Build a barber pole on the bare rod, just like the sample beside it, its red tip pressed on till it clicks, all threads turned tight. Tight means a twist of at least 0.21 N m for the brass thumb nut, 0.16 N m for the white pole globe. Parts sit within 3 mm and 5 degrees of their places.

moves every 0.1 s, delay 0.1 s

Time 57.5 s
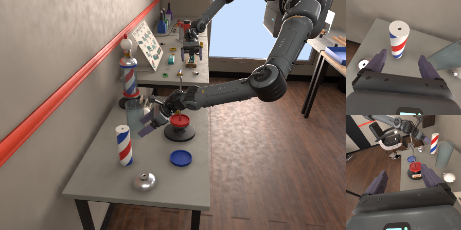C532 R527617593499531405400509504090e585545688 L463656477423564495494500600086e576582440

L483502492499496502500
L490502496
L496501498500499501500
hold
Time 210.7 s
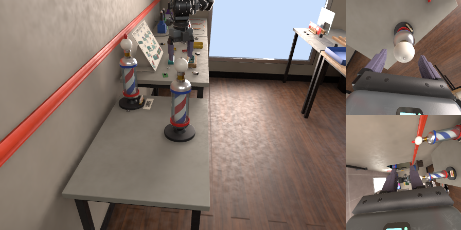C532 R512568687434500425500600500034e579548809 L507591531500600500589500546085e569490555

L463477519500499500500
L462483524500497500500
L466490528500496500500
L474501532500495500500
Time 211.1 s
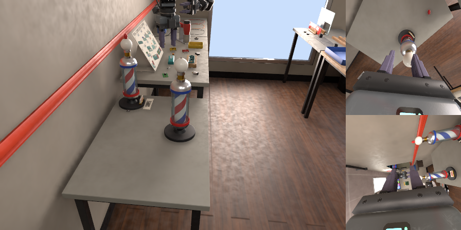C532 R512567687434500425500600500034e579548809 L491581541500600500587500549046e558494559

L484513534500494499500
L495525535500493499500
L504533534500492500500
L511537531500493501500
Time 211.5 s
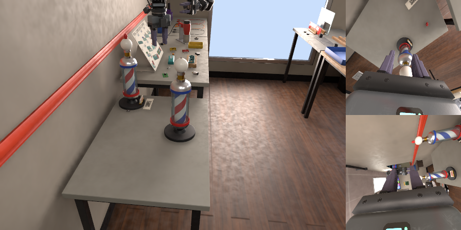C532 R512567687434500425500600500034e579548809 L485589556501600500582500557046e554499561

L515537527500493501500
L517538524501493500500e504507500
L518539523501494500500e503509501
L518538523500494500500
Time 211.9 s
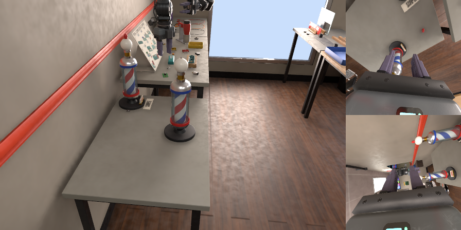C532 R512567687434500425500600500034e579547809 L492606568500600500575500566046e556503561

L520540522500493500500
L518540521500493501500
L519541521500494501500
L519541521500493500500
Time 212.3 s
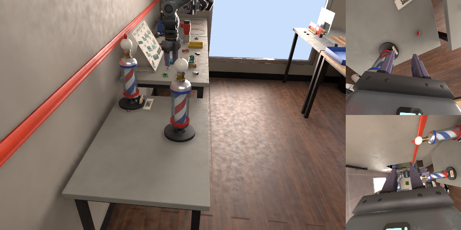C532 R512567687434500425500600500034e579548809 L500623577500600500568500573046e558511563

L518541521500493500500
L515541521500493500500
L514541521500493500500
L512540521500494500500
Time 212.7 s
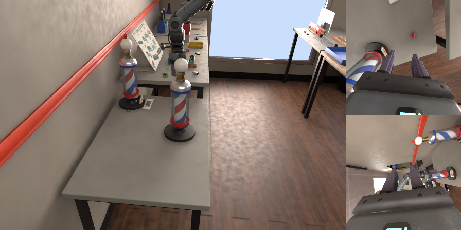C532 R512567687434500425500600500034e579548809 L508642587501600500560500580046e557522569

L510539521500494501500
L505534519500495501500
L502528517500496500500
L499520512500496500500
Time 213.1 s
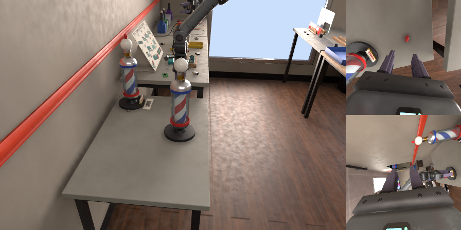C532 R512568687434500425500600500034e579548809 L511658596500600500553500585046e555532578

L500513508
L500507504500499500500
L499503502
hold
